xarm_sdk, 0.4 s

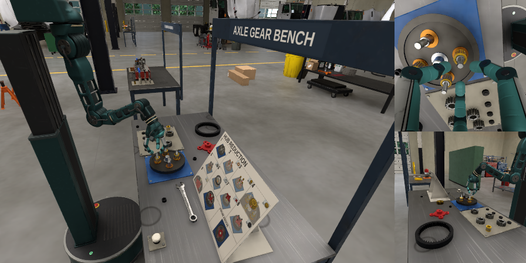R 379 -200 104, 0 0 -100, -67 74 0, 37, tips 0 -26 152, 23 13 153, -23 13 152. Base. Camera 274 -1100 708, 30 82 -49, 94 -33 2
arm.set_servo_cartesian([378.8, -200.1, 104.0, -179.8, 0.1, -138.0])
arm.set_gripper_position(210)
arm.move_thumb(0.0, -26.5, 152.1)
arm.move_index(23.3, 13.4, 152.5)
arm.move_middle(-22.9, 13.2, 152.4)
base.move(0.0, 0.0, 0.0)

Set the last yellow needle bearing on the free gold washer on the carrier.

arm.set_servo_cartesian([410.0, -112.4, 118.5, -180.0, 0.0, -138.0])
arm.set_gripper_position(214)
arm.move_thumb(0.0, -26.1, 152.6)
arm.move_index(23.4, 13.6, 152.5)
arm.move_middle(-22.9, 13.0, 152.5)
